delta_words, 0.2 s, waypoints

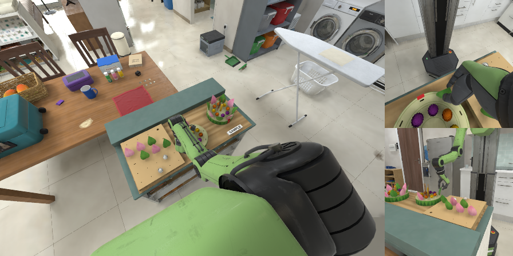R -23 788 351, 37 89 28, -28 39 -87, 8, tips 15 31 124, 15 63 126, 6 43 73, -10 40 65. Base. Head -28 58. Camera 897, 0 85 53, 100 0 0

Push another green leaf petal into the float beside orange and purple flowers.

R left 1 up 12 near 5 tipaway 0t500500500i500500500m500500500r500500501 B500500500
